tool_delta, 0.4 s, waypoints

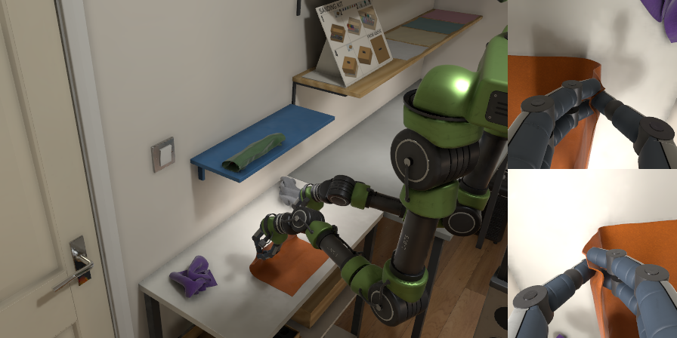R 167 997 1392, -27 93 25, 69 37 -62, 0, tips 0 -4 145, 12 4 147, -12 7 147. L 37 997 1218, -30 93 21, -76 -37 53, 0, tips 0 7 146, 12 -1 147, -12 -3 148. Camera 1093, 1 50 87, 100 -1 0

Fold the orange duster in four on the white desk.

R504550493499500500500t500512494i500491496m500489495 L503449493501500500501t500487494i500509496m500511494
